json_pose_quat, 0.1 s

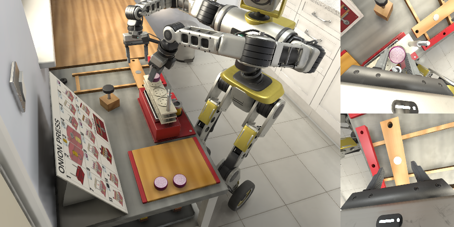R 285 -419 90, 11 23 -97, 91 -42 0, 72. L 390 -176 178, 10 -32 -94, -96 -28 -1, 43. Base. Camera 990 495 801, -54 -51 -67, -73 68 6
{"right": {"position": [0.285, -0.419, 0.090], "rotation": [0.070, -0.835, -0.534, -0.109], "gripper": 0.072}, "left": {"position": [0.390, -0.176, 0.178], "rotation": [0.101, 0.788, -0.591, 0.140], "gripper": 0.043}, "base": [0.000, 0.000, 0.000]}

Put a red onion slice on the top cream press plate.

{"right": {"position": [0.284, -0.422, 0.088], "rotation": [0.069, -0.836, -0.534, -0.108]}, "left": {"position": [0.384, -0.181, 0.156], "rotation": [0.103, 0.786, -0.593, 0.139], "gripper": 0.041}}
